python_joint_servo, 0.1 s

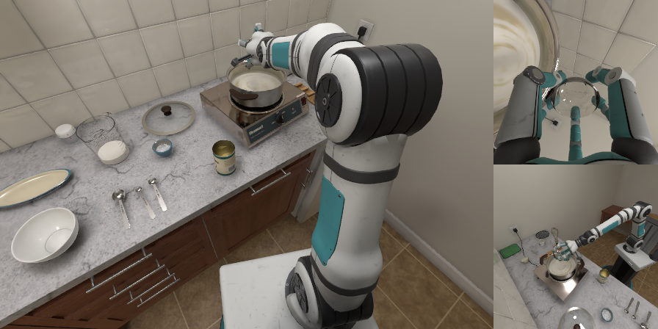R joints 1 17 97 0 -4 36, 821 -11 282, 94 -2 -34, 27 -59 76, 61, tips 0 -39 147, 37 -12 146, 22 31 146, -23 30 147, -37 -12 146. Torso joints 613. Base. Camera 16 173 642, 61 -11 -79, -18 -98 0
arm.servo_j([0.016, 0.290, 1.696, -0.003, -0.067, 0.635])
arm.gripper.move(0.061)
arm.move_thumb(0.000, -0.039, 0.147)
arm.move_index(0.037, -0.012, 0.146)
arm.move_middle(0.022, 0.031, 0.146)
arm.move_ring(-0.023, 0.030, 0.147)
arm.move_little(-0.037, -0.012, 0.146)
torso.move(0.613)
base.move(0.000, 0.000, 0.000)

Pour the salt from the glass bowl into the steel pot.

arm.servo_j([0.011, 0.316, 1.573, -0.010, 0.200, 0.639])
arm.gripper.move(0.046)
arm.move_thumb(0.000, -0.027, 0.143)
arm.move_index(0.021, -0.008, 0.141)
arm.move_middle(0.012, 0.017, 0.140)
arm.move_ring(-0.013, 0.016, 0.141)
arm.move_little(-0.023, -0.007, 0.141)
